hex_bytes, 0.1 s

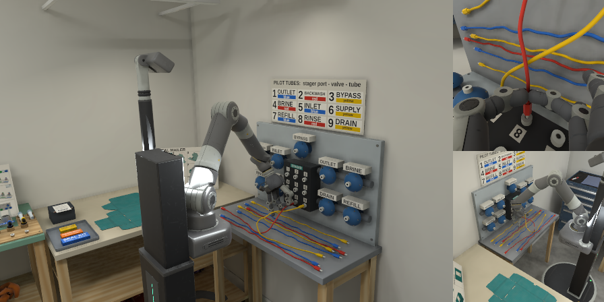R 279 699 1700, 45 84 -31, -50 52 69, 0, tips 0 -12 158, 30 95 176, 0 9 160, -30 95 176. Base. Camera 810, -1 23 97, 100 4 0

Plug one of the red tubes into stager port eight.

7E77FD81C800800800FFC800800800800800800800800800800800800800800800
